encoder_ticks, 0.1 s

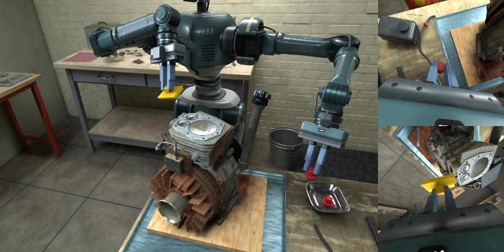R joints 96 8 -71 97 -109 98 -77, 464 62 376, 46 15 -87, 23 93 29, 17. L joints 90 90 -98 97 -88 50 -16, 473 502 197, 52 -10 -85, -34 -93 -10, 16. Torso joints 463. Base. Camera 1128 456 697, -77 -38 -52, -42 91 -5
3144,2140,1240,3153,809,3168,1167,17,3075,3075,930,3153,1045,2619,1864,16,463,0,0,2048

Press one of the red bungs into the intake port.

3109,2168,1258,3169,832,3162,1242,1,3102,2997,971,3118,1013,2691,1906,0,463,0,0,2048
